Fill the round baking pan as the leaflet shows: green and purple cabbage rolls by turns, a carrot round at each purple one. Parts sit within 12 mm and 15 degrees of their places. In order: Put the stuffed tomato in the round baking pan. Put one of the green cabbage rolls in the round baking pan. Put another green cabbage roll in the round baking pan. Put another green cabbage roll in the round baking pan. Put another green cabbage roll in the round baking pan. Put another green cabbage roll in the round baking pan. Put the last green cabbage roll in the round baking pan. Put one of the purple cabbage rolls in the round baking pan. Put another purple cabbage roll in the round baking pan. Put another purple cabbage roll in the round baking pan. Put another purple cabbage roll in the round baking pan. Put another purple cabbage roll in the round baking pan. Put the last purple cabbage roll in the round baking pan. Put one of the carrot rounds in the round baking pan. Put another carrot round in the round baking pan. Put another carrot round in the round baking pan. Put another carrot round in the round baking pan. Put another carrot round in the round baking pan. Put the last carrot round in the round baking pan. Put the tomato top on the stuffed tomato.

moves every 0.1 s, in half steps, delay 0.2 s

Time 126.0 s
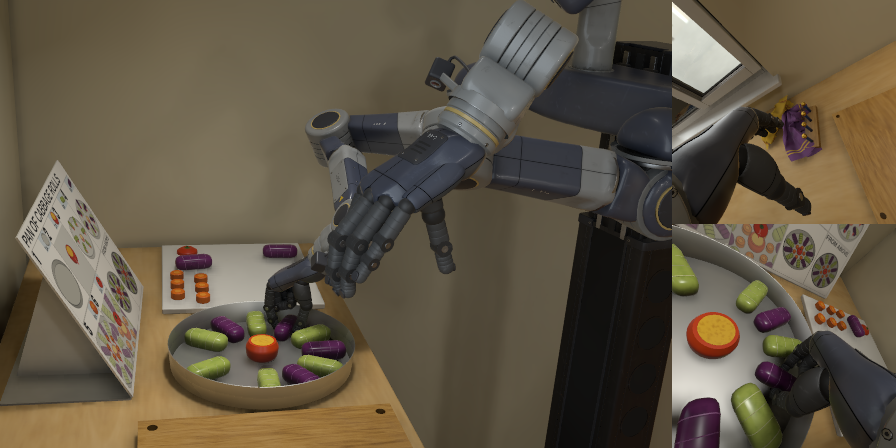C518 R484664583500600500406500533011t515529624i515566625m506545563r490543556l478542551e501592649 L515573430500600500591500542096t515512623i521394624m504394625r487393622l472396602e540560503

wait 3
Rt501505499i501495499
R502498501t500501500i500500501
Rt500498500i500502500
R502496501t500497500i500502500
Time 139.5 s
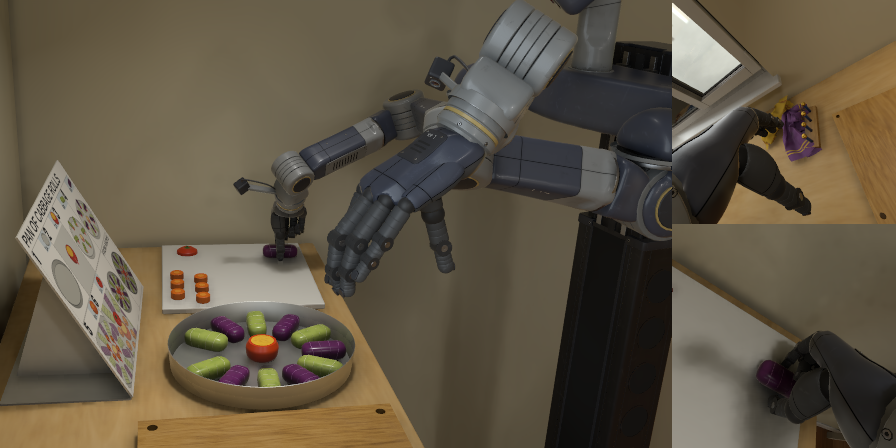C518 R474662673500600500490500599025t515520624i515575625m506544574r490540566l478539560e540586686 L515573430500600500591500542096t515512623i521394624m504394625r487393622l472396602e540560503

hold
Ri500495500
R503498499t500503500i500495500
Rt500503500i500495500
Rt500501500i500498499
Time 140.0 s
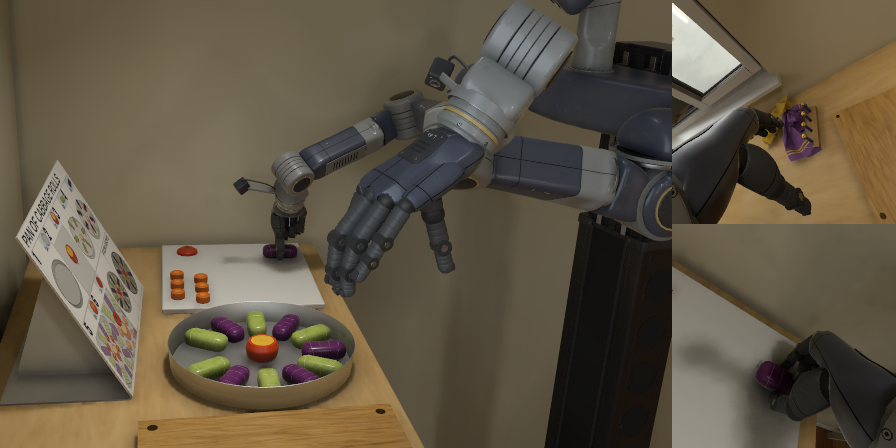C518 R474662673500600500490500599018t515524624i515570626m506544574r490540566l478539560e540586686 L515573430500600500591500542096t515512623i521394624m504394625r487393622l472396602e540560503

Rt500504499i500494498m500500499r500500499l501501499
Rt500509498i501490497m500500497r500500497l501500497
R503492499t500511498i501489498
R503484499t501511498m500500497r500500497l501500497
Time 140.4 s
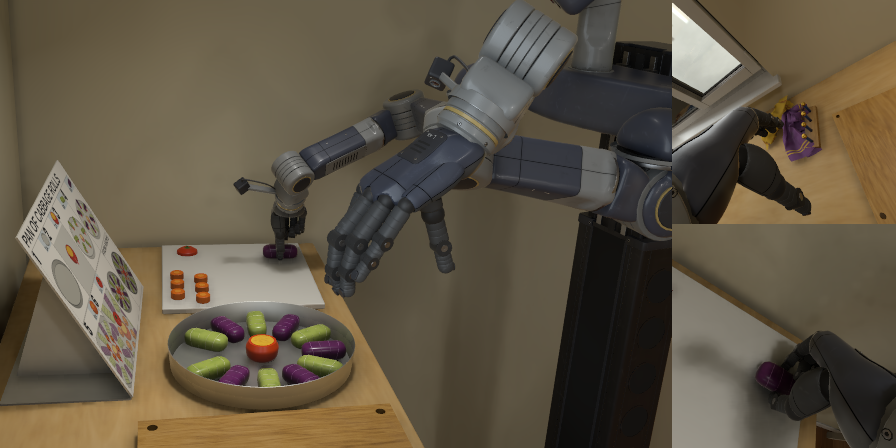C518 R474662673500600500490500599016t515525624i515568625m506544573r490540565l479539559e540586686 L515573430500600500591500542096t515512623i521394624m504394625r487393622l472396602e540560503

R503466499t501511498m500500497r500500497l501500497
R502446494t501511497i501489497m500500497e499474502
R500438481m500500497r500500497l500500498e490466499
R494442462i502489497m500500497r500500497l500500498
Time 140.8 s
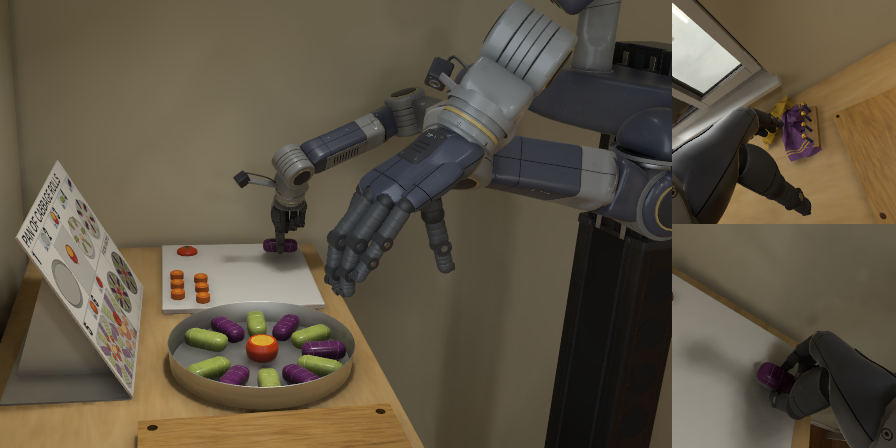C518 R474655672500600500490500599013t515527624i515566625m507544569r490540561l479539555e541582687 L515573430500600500591500542096t515512623i521394624m504394625r487393622l472396602e540560503

R487456439
R482474416m500500497r500501498l500501498
R480488398501498498500e421508458
R478496385e405482443
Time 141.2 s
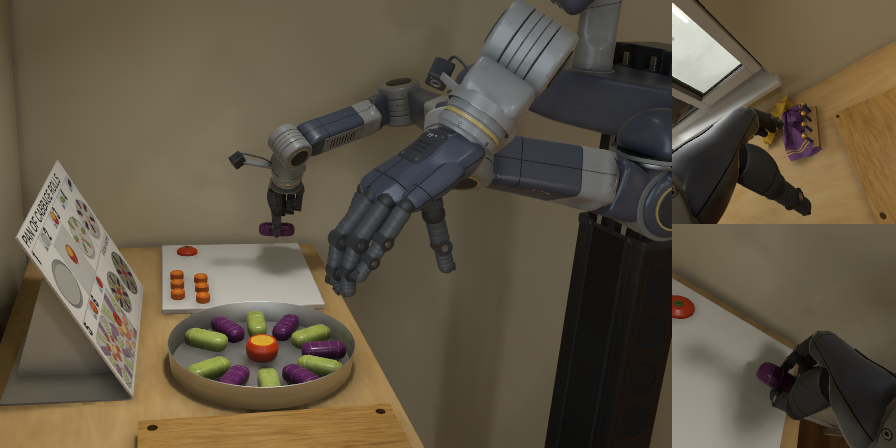C518 R471645657500600500489500599012t515528623i516566625m507544565r491540558l479540552e532579683 L515573430500600500591500542096t515512623i521394624m504394625r487393622l472396602e540560503

R476498378500498500500m500501498r499501499l500501499e400458426
R477498376e407464418
R476496378500496500500e415478408
R476498378r500502499l500501499e425494403
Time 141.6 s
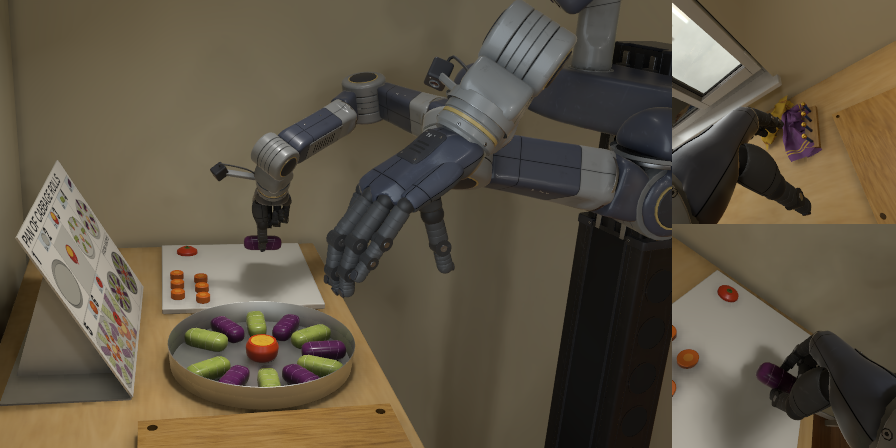C518 R466645633500600500488500599012t515528623i516565625m507545563r490541557l478541551e512574667 L515573430500600500591500542096t515512623i521394624m504394625r487393622l472396602e540560503

R476498378498496499500e435486393
R476498378498496499500e446494393
R476496378499496502500e454508387
R476498378e465514387
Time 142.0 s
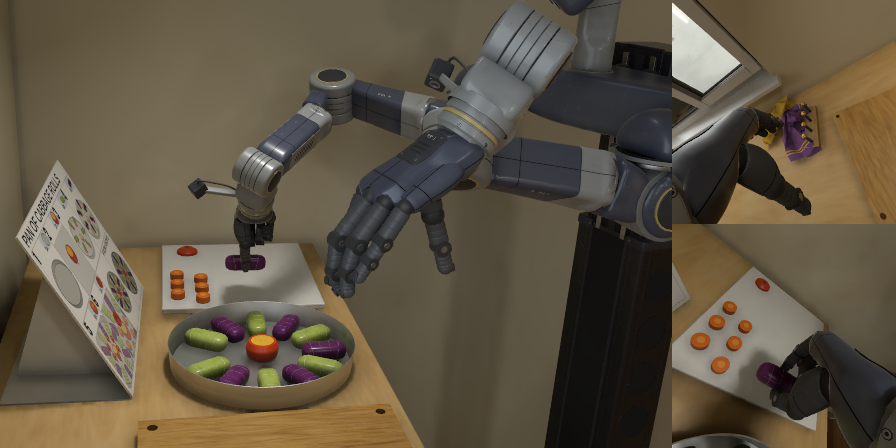C518 R460645606500600500485500599012t515528623i516565625m507545563r490543556l478542551e497571645 L515573430500600500591500542096t515512623i521394624m504394625r487393622l472396602e540560503

R475498380499496502500
R475498380
R478500383
R478502389500498500500e508514376
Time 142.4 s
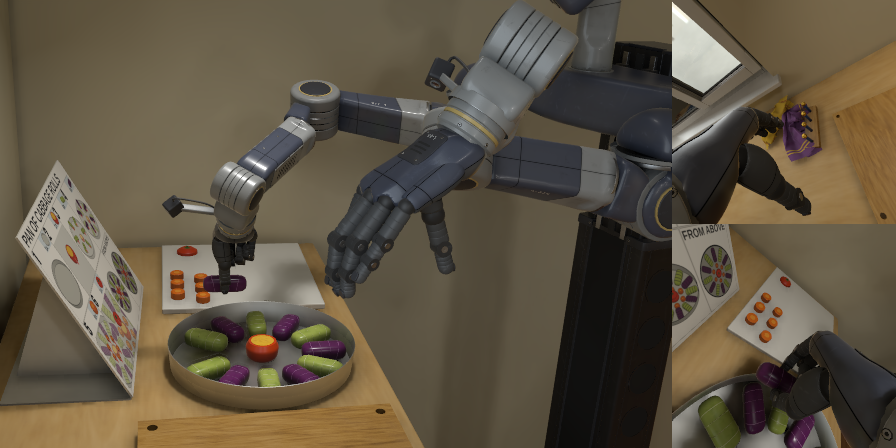C518 R454645575500600501483499599012t515528623i516565625m507545563r490543556l478542551e491575619 L515573430500600500591500542096t515512623i521394624m504394625r487393622l472396602e540560503

R481512407
R486526430497498501500
R490542454
R495556477
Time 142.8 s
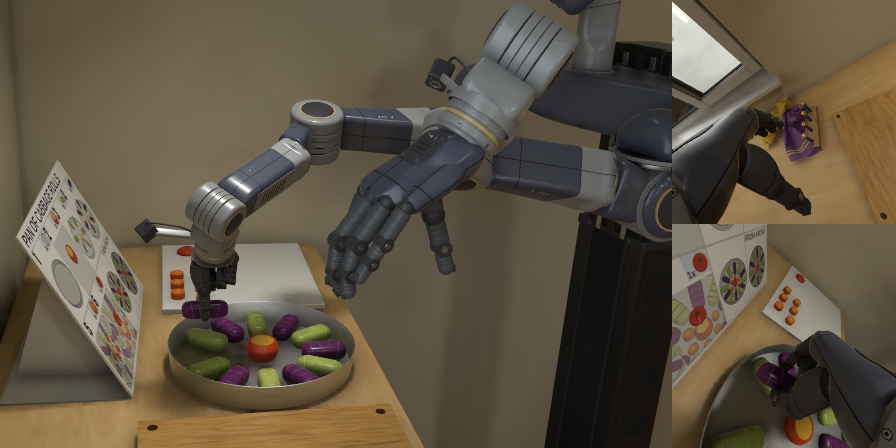C518 R450650555501600500482500598012t515528623i516565625m507545563r490543556l478542551e495580594 L516573429500600500591500542096t515512623i521394624m504394625r487393622l472396602e540560503

R499558491
R500548500
R501534503
R503522503
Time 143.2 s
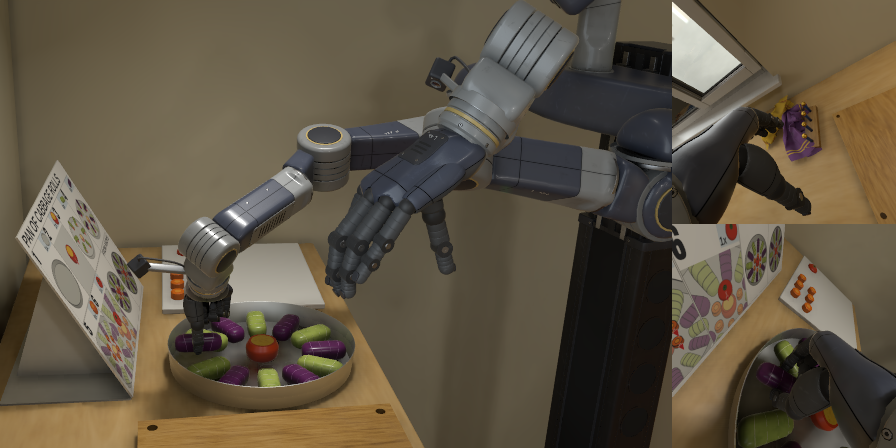C518 R449661553500600500482500598012t515528623i516565625m507545563r490543556l478542551e498588587 L515573430500600500591500542096t515512623i521394624m504394625r487393622l472396602e540560503

R503510503
hold
hold
hold
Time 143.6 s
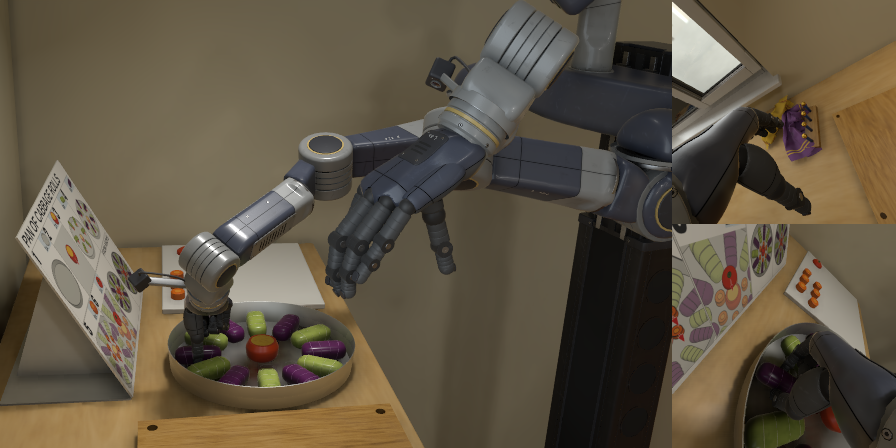C518 R449664553500600500482500598012t515528623i516565625m507545563r490543556l478542551e499590587 L516573430500600500591500542096t515512623i521394624m504394625r487393622l472396602e540560503

hold
hold
R503498505
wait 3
Rt500505499i500495499
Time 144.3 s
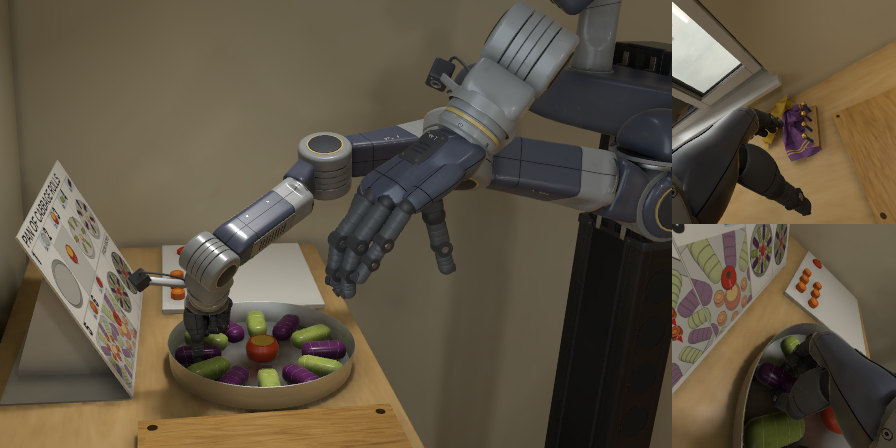C518 R449664554500600500482500598012t515528623i516565625m507545563r490543556l478542551e498590587 L516573430500600500591500542096t515512623i521394624m504394625r487393622l472396602e540560503

R503496503t499500500i500499500
Rt500498500i500502500
R501494503t500497500i500503500
R502486501t500497500i500504500
R504476501t500497500
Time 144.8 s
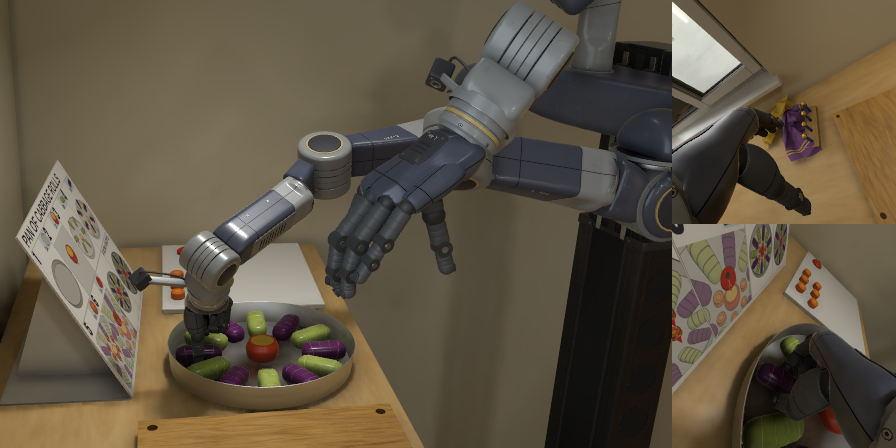C518 R449663554500600500482500598016t515526624i515568625m507545563r490543556l478542551e498589588 L516573430500600500591500542096t515512623i521394624m504394625r487393622l472396602e540560503

R502458507500498500500i500502500m500499502r500499502l500499501e491472508
R499442515500496500500t500498500i500502500m500499506r500497503
R494442532500492500500t500498501i500502500m500498507r500498506l500499504
R488452553500486500500t500498501m500499507r500499504l501497505
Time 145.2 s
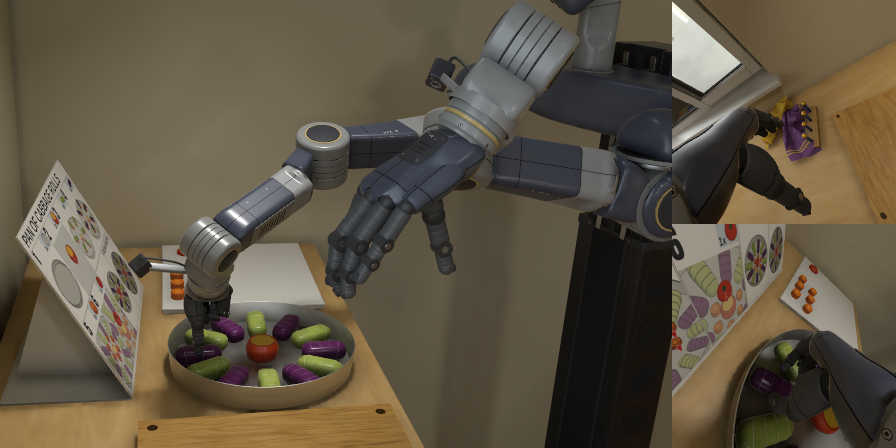C518 R449655555500600500480500598020t515523624i515571625m507544565r490541557l478541551e496583591 L516573429500600500591500542096t515512623i521394624m504394625r487393622l472396602e540560503

R479470580500480500500m500500506r500500503l501499506
R470486600500474500500r500500502e484472604
R468498614500466500500r500500502l500501503e494472612
R466506619500458500500r500500502l500500502e505480622
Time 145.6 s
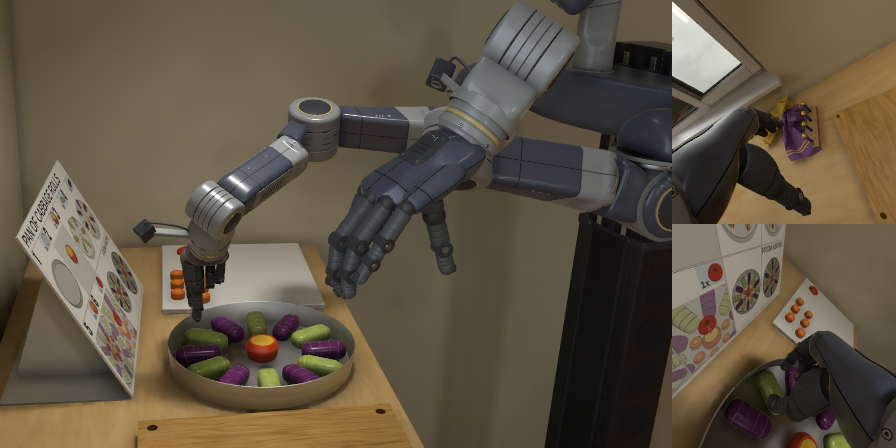C518 R444648571500600500466500594022t515521625i515573625m507543573r490540562l479539557e492576611 L516573430500600500591500542096t515512623i521394624m504394625r487393622l472396602e540559503

R467514622500454500500r500500502e516486622
R465516621500454500500r500500502e525486612
R466518619500458500500r500500502e533492602
R468514614500464500500e539494591
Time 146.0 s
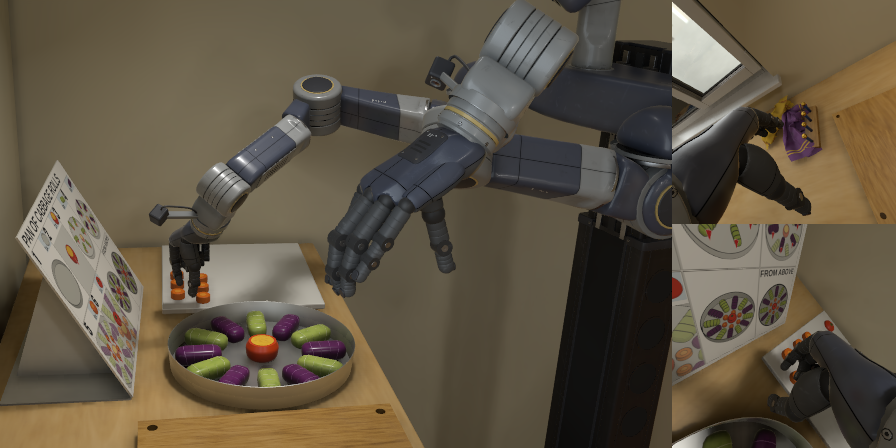C518 R436651598500600500436500577022t515521625i515573625m507543574r490540565l478539559e495572638 L515573430500600500591500542096t515512623i521394624m504394625r487393622l472396602e540559503

R473510599499470502500e535496571
R479508580501476503500
R488506555502486501500
R493502533500492500500
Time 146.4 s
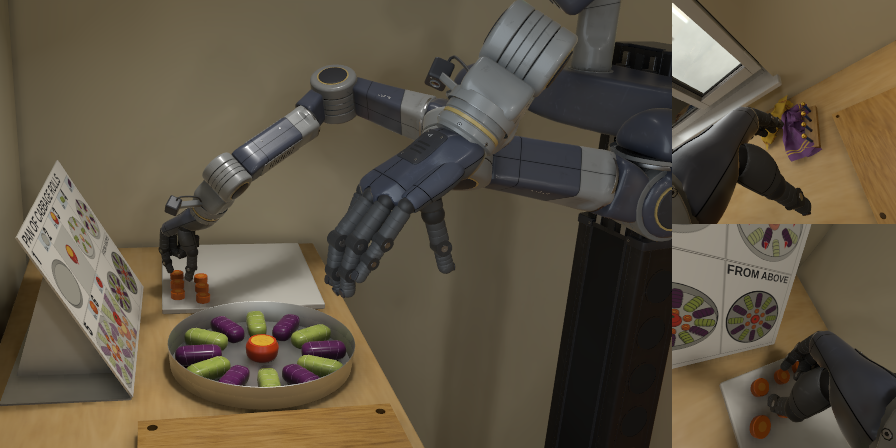C518 R429654620500600500419500559022t515521625i515573625m507543574r490540566l478539559e503571655 L515573430500600500591500542096t515512623i521394624m504394625r487393622l472396602e540560503

R497500514
hold
hold
hold
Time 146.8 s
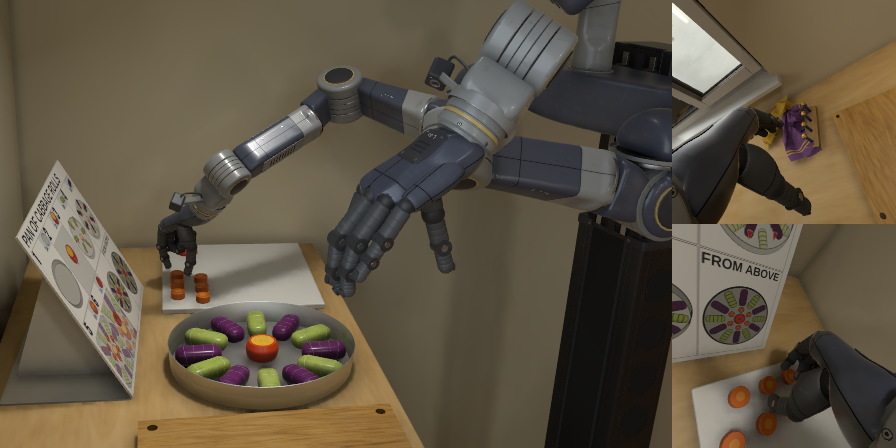C518 R428655624500600500417500556022t515521625i515573625m507543574r490540566l478539559e504572658 L515573430500600500591500542096t515512623i521394624m504394625r487393622l472396602e540560503

hold
hold
R501498496
hold
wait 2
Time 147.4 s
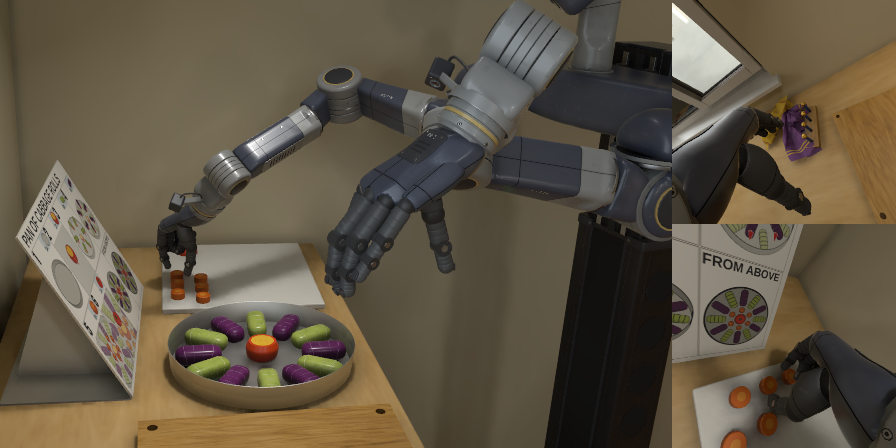C518 R427655624500600500417500556022t515521625i515573625m507543574r490540566l478539559e504572658 L515573430500600500591500542096t515512623i521394624m504394625r487393622l472396602e540560503

R502506501
R502514501
R502524501
R502530501
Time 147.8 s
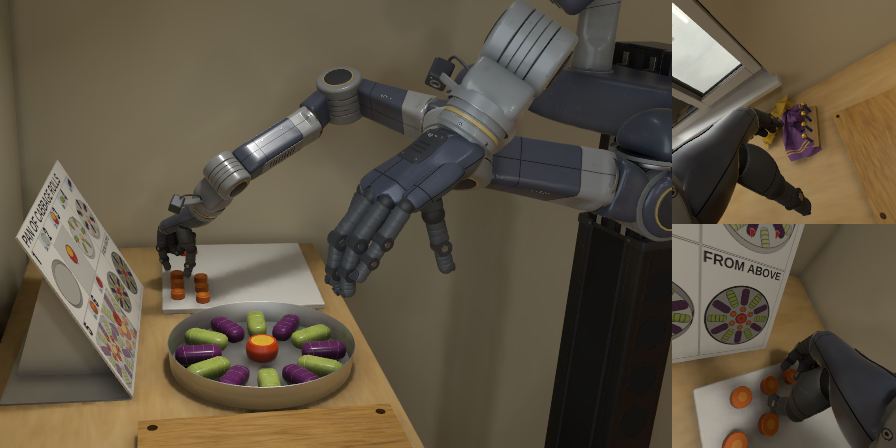C518 R427656624500600500417500556022t515521625i515573625m507543574r490540566l478539559e504573658 L515573430500600500591500542096t515512623i521394624m504394625r487393622l472396602e540560503

R503524499
R504514499
hold
R502500501
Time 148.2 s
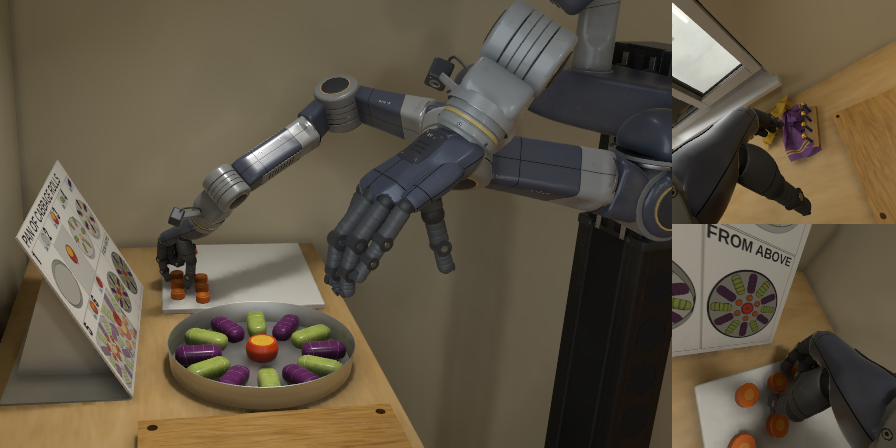C518 R428662624500600500417500556022t515521625i515573625m507543574r490540566l478539559e503576657 L515573430500600500591500542096t515512623i521394624m504394625r487393622l472396602e540560503

Re497498495
R503498499
hold
Rt500505500i499496500
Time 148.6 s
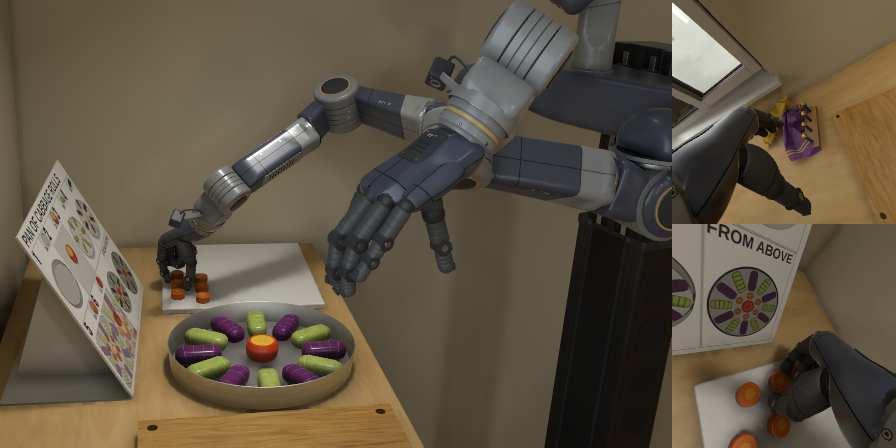C518 R427662624500600500417500556022t515521625i515573625m507543574r490540566l478539559e503576657 L515573430500600500591500542096t515512623i521394624m504394625r487393622l472396602e540560503

Rt500506500
Ri500495500
Rt500505500i500495500
Rt500505500i500495500
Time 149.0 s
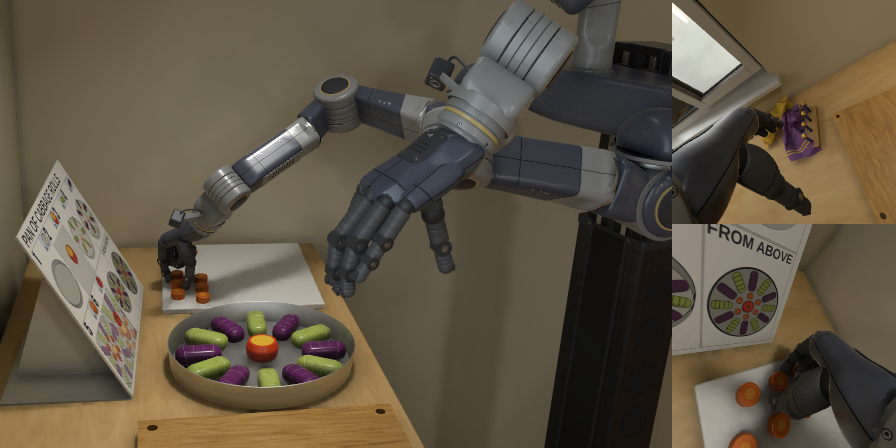C518 R428662624500600500417500556015t515526625i515568625m507543574r490540566l478539559e503576657 L515573430500600500591500542096t515512623i521394624m504394625r487393622l472396602e540560503

Rt500505500i500495500
Rt500501500i500498500
Rt501505498i501494498r500500499l501500499
Rt501510497i502490497m500500497r500500497l501500497
Rt501512497i502489497
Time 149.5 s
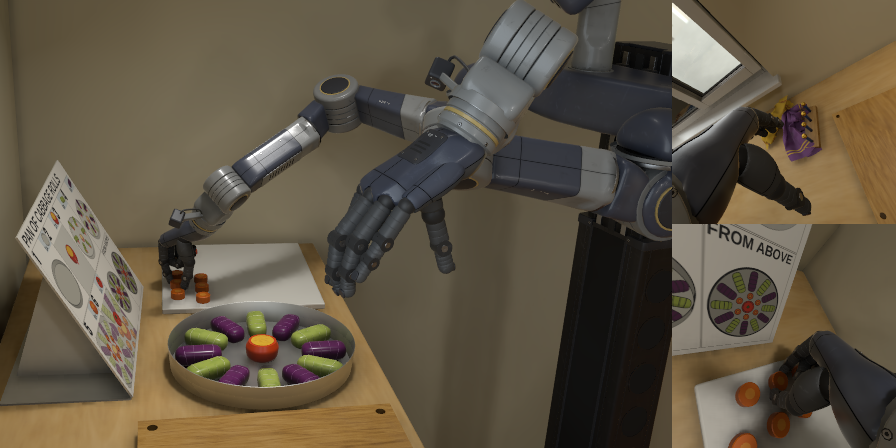C518 R428662624500600500417500556011t515529625i515565625m507544574r490540565l479539559e503576657 L515573430500600500591500542096t515512623i521394624m504394625r487393622l472396602e540560503

R503496499m500500497r500500497
R503488499i501489497m500500497r500500497l500500498
R503476499t501511497m500500497l501500498
R505458497500498500500m500500497r500500497l501501498
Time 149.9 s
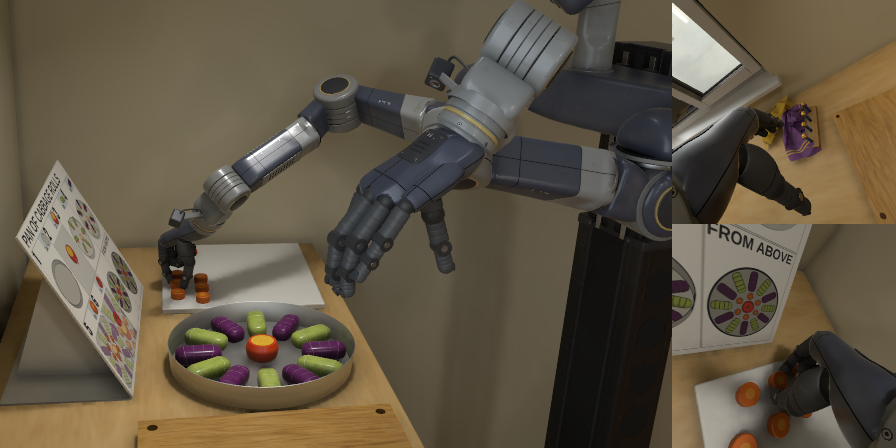C518 R428661624500600500417500556010t515530624i515565625m507544570r490540562l479539556e503576657 L515573430500600500591500542096t515512623i521394624m504394625r487393622l472396602e540560503

R510442491500494500500m500500497r500500497l500501498e505462504
R519438475500484500500
R534446457500470500500m500500497r500501497l500500498
R550464434500456500500e514474513
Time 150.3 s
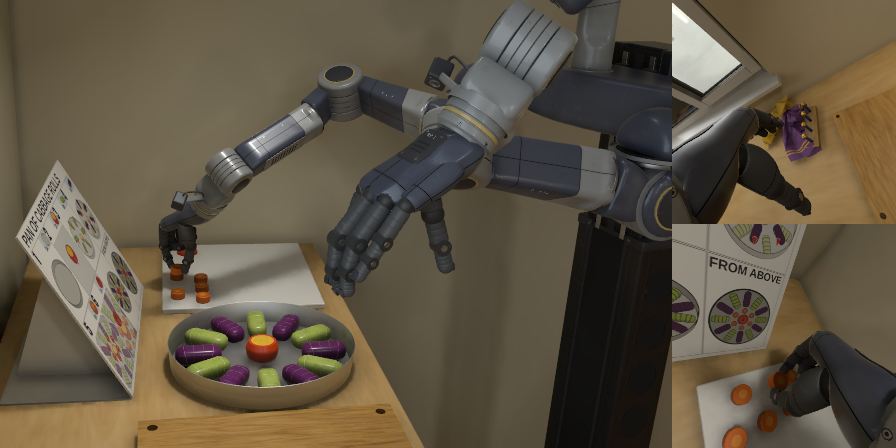C518 R430649620500600500412500548010t515530624i515565625m507544566r491540559l479540553e505568659 L515573430500600500591500542096t515512623i521394624m504394625r487393622l472396602e540560503

R561482415500444500500m500501497l500501498e510478508
R568494405500436500500e507486504
R572498400500434500500r499501499e502496501
R573498396498434499500e497496495
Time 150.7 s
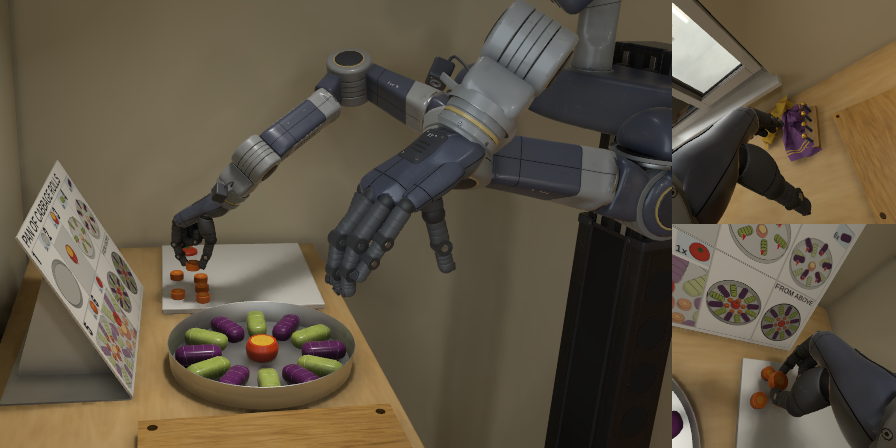C518 R444645601500600501400500506010t515530624i515565625m507545563r491541557l478541551e508563662 L515573430500600500591500542096t515512623i521394624m504394625r487393622l472396602e540560503

R573498396498434499500e491496489
R571502402500434500500r500502500e486498480
R567506409500438500500e481502475
R555520424498450499500e479512474
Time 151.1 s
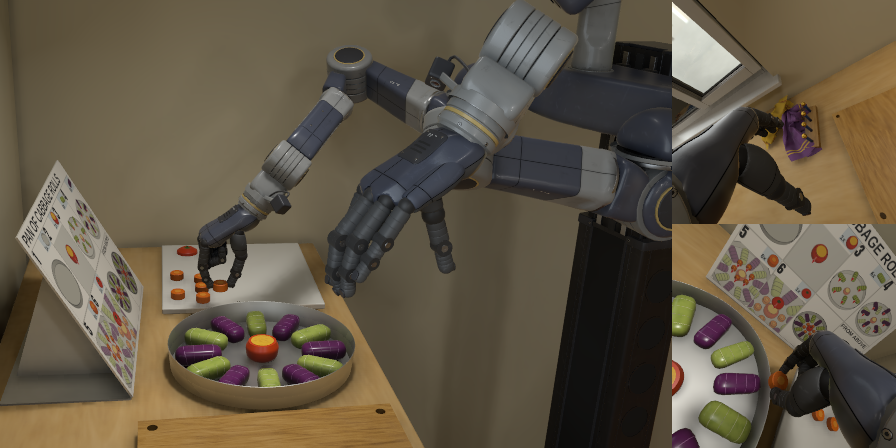C518 R460646579499600501410500457010t515530624i515565625m507545563r490542556l478541551e507562659 L515573430500600500591500542096t515512623i521394624m504394625r487393622l472396602e540560503

R543536443498462499500
R526552467500476500500
R513560486500488500500
R506554496
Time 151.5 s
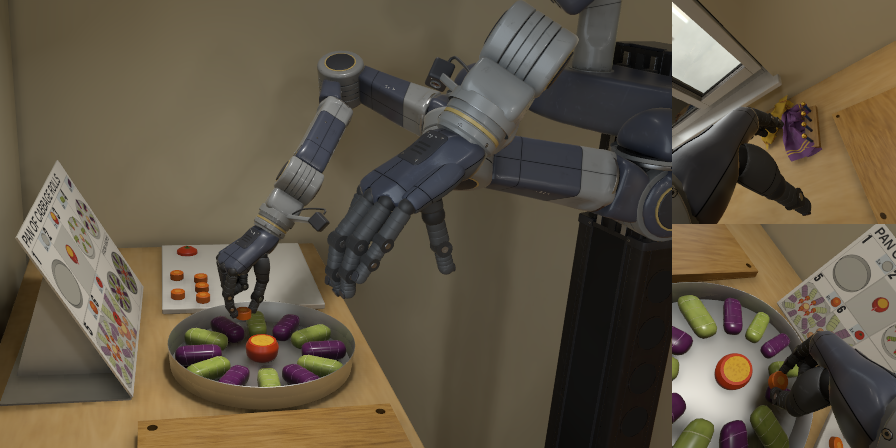C518 R467653568499600501423500436010t515530624i515565625m507545563r490543556l478541551e503567655 L515573430500600500591500542096t515512623i521394624m504394625r487393622l472396602e540560503

R504542499
R502528501e496522494
R502516501
R502506501
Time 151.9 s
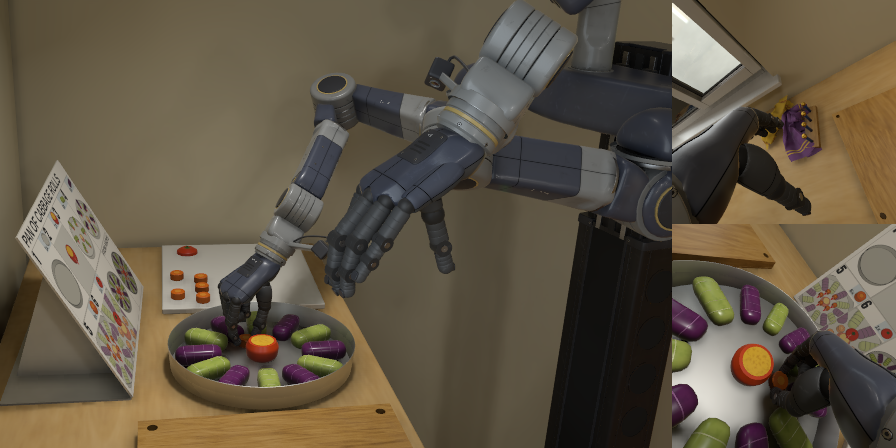C518 R468663567500600500424500435010t515530624i515565625m507545563r490543556l478541551e502576654 L515573430500600500591500542096t515512623i521394624m504394625r487393622l472396602e540560503

hold
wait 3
R500500500
hold
R502500501
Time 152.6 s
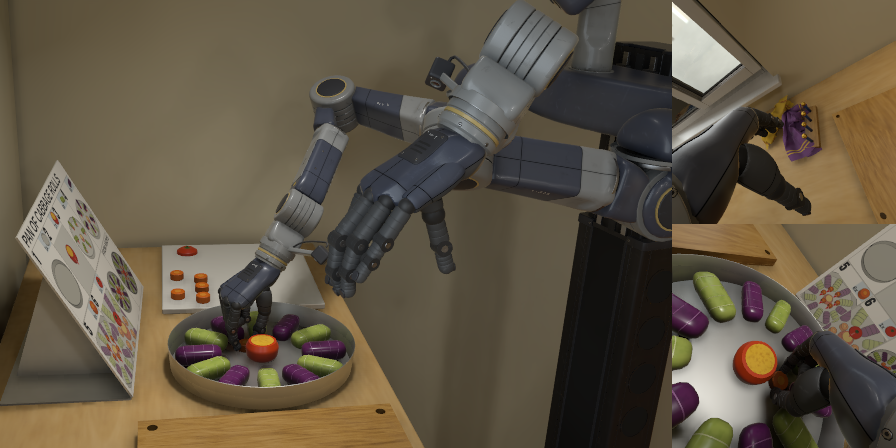C518 R468664567499600500424500435010t515530624i515565625m507545563r490543556l478541551e501576654 L515573430500600500591500542096t515512623i521394624m504394625r487393622l472396602e540560503

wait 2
Rt500505499i501494499
R502498501t500499500i500499500
R502496501t500498500i500501500
R502494501t500497500i500503500
R502488501t500497500i500504500
R502476501t500493500i500507500m500499503r500499502l500499501
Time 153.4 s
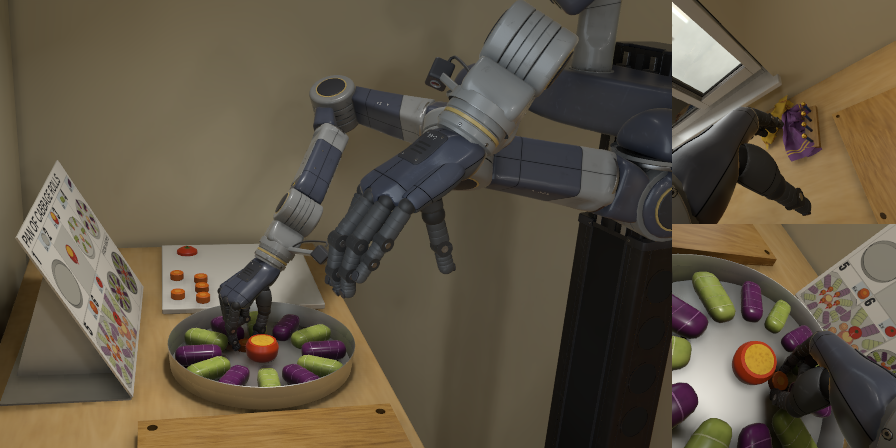C518 R468664568500600500424500435014t515527625i515567625m507545563r490543556l478541551e502576654 L515573430500600500591500542096t515512623i521394624m504394625r487393622l472396602e540560503

R501458503i500505500m500499506r500498505l501497503
R500442506r500499504l500498505
R494440519m499500506r500497504l500499503e513438506
R487450533m499500506r500498504l500500502e521454520
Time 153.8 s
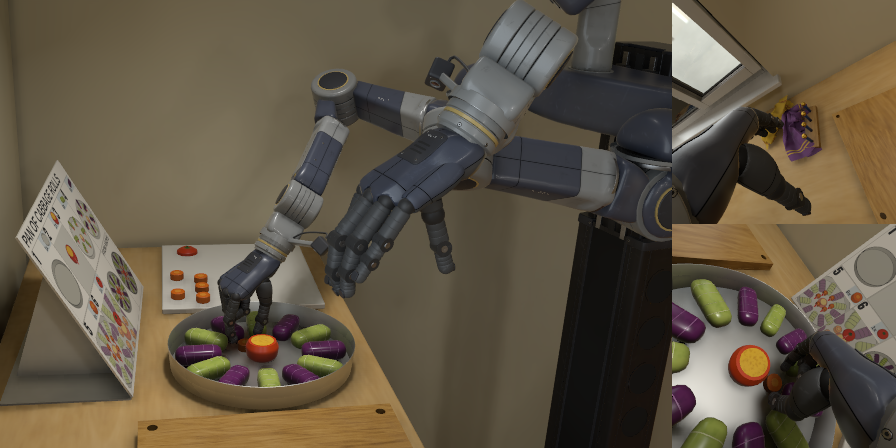C518 R467657568499600500424500435022t515521625i515573625m507544567r490542559l479539553e503569655 L515573430500600500591500542096t515512623i521394624m504394625r487393622l472396602e540560503

R476468551l501500502e528484535
R467486567
R458500585r500500502
R452506598m500500501l500500502
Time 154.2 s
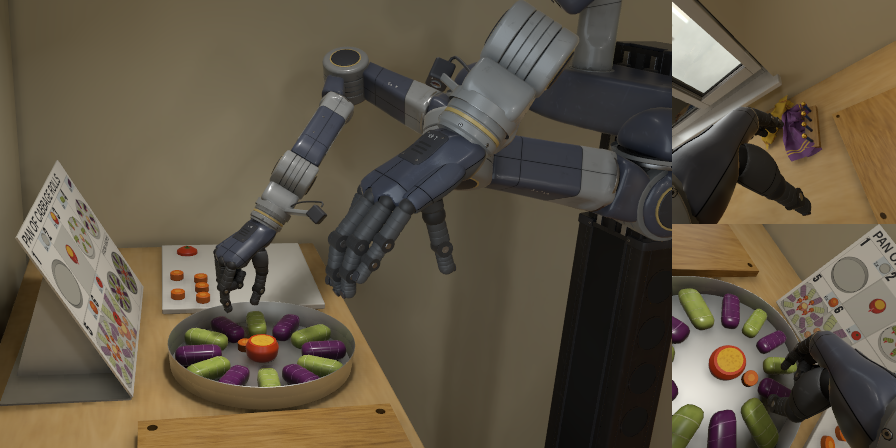C518 R462648579499600500424500435023t515520625i515574626m506543573r490540564l479539557e509562662 L515573430500600500591500542096t515512623i521394624m504394625r487393622l472396602e540560503

R449512607r500501501
R448516609r500501501
R453518600l500500501e533562539
R459518590e525552525
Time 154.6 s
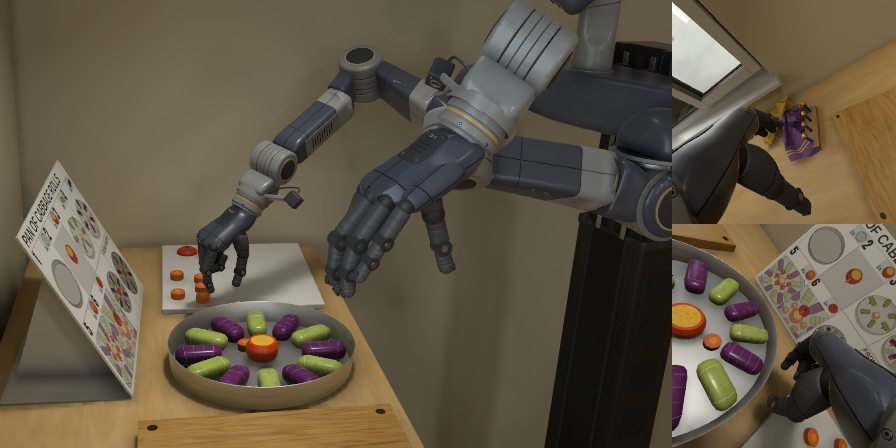C518 R451650599500600500424500435023t515520625i515574626m506543574r490540565l479539559e518567673 L515573430500600500591500542096t515512623i521394624m504394625r487393622l472396602e540560503

R465514571
R473510554
R483506537
R493502521
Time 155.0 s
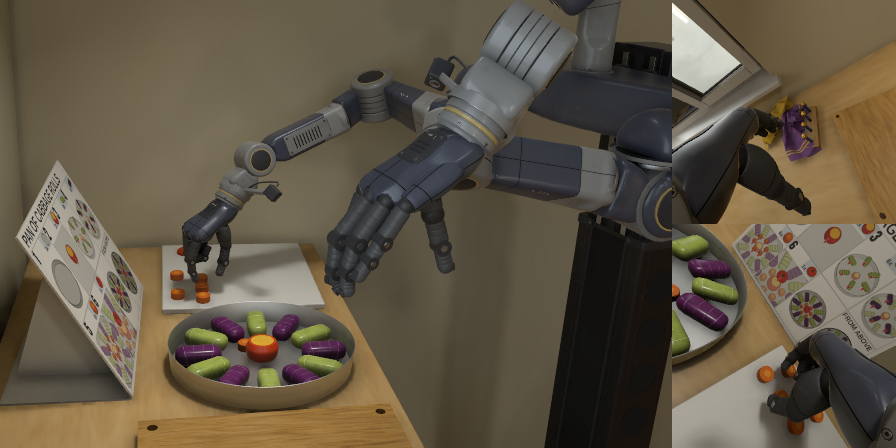C518 R442654617500600500424500435023t515520625i515574626m506543574r490540566l479539559e522578677 L515573430500600500591500542096t515512623i521394624m504394625r487393622l472396602e540560503

R499498510
R501498503
hold
hold
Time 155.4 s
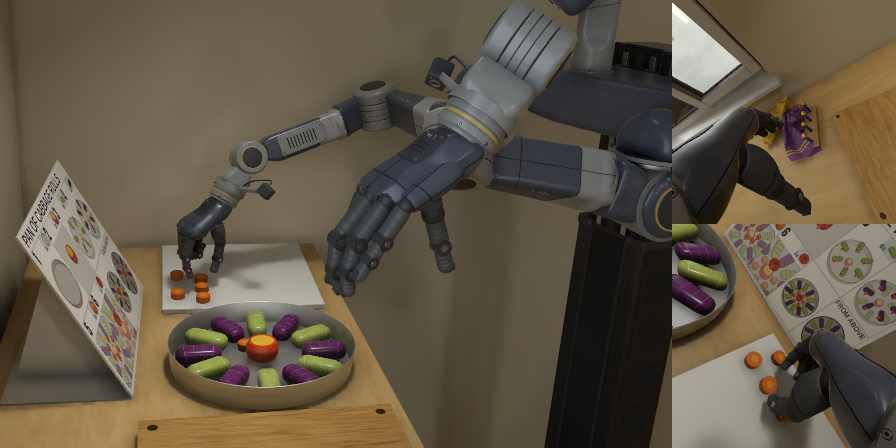C518 R440655622500600500424500435023t515520625i515574626m506543574r490540566l479539559e523580678 L515573430500600500591500542096t515512623i521394624m504394625r487393622l472396602e540560503

hold
hold
R503496497
hold
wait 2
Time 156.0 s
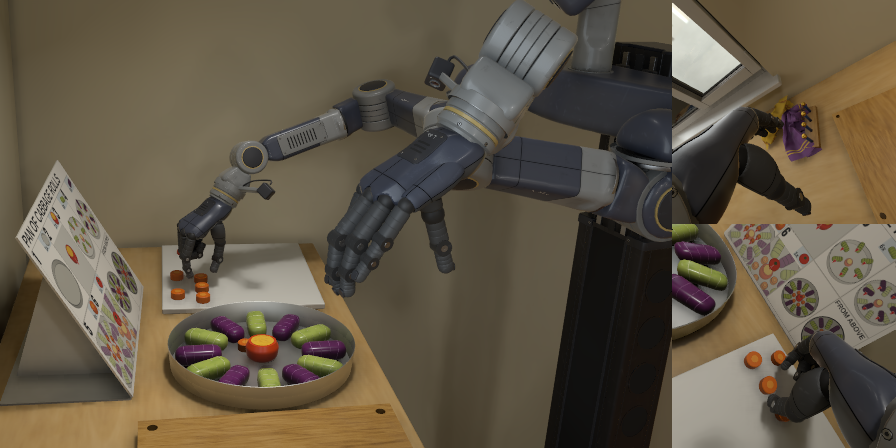C518 R440654621500600500424500435023t515520625i515574626m506543574r490540566l479539559e523580677 L515573430500600500591500542096t515512623i521394624m504394625r487393622l472396602e540560503

R503506499
R503516499
R503524499
R502530501e492514493
R502524501e492510493
